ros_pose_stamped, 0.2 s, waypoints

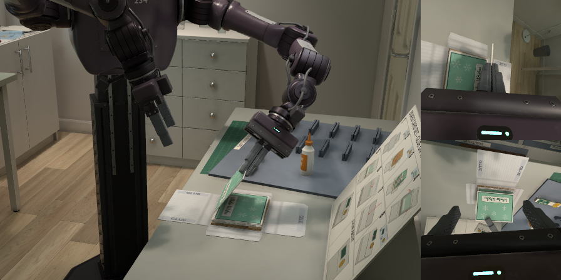R 526 3 203, 12 37 -92, -95 31 0, 110. L 598 160 119, 25 -69 -68, -42 -71 57, 1. Base. Camera 1597 -277 600, -88 31 -36, 33 94 2
right_pose: {position: {x: 0.5265, y: 0.0034, z: 0.2029}, orientation: {x: -0.576, y: 0.793, z: 0.116, w: 0.162}}
right_gripper: {position: 0.1100}
left_pose: {position: {x: 0.5978, y: 0.1598, z: 0.1194}, orientation: {x: 0.903, y: -0.156, z: 0.197, w: 0.349}}
left_gripper: {position: 0.0007}
base: {forward: 0.0000, left: 0.0000, turn_left: 0.000}

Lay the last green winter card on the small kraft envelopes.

right_pose: {position: {x: 0.5264, y: 0.0033, z: 0.2030}, orientation: {x: -0.576, y: 0.793, z: 0.116, w: 0.162}}
left_pose: {position: {x: 0.5977, y: 0.1611, z: 0.1124}, orientation: {x: 0.903, y: -0.156, z: 0.197, w: 0.349}}
left_gripper: {position: 0.0000}
base: {forward: 0.0000, left: 0.0001, turn_left: 0.000}
